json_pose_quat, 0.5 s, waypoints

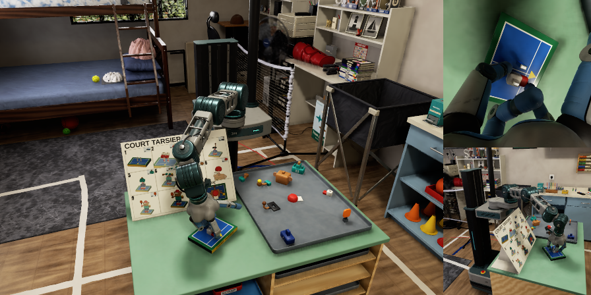R 630 -264 42, -8 27 -96, 97 24 -2, 37, tips 0 -25 164, 124 0 137, 0 32 163, 24 0 98. Base. Camera 1481 -499 839, -84 27 -47, 31 95 0
{"arm": {"position": [0.630, -0.264, 0.042], "rotation": [0.117, -0.609, -0.780, -0.081], "gripper": 0.037, "thumb": [0.000, -0.025, 0.164], "index": [0.124, 0.000, 0.137], "middle": [0.000, 0.032, 0.163], "ring": [0.024, 0.000, 0.098]}, "base": [0.000, 0.000, 0.000]}

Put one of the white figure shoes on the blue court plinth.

{"arm": {"position": [0.631, -0.264, 0.042], "gripper": 0.051, "thumb": [0.000, -0.034, 0.162], "middle": [0.000, 0.037, 0.163], "ring": [0.023, 0.000, 0.098]}}
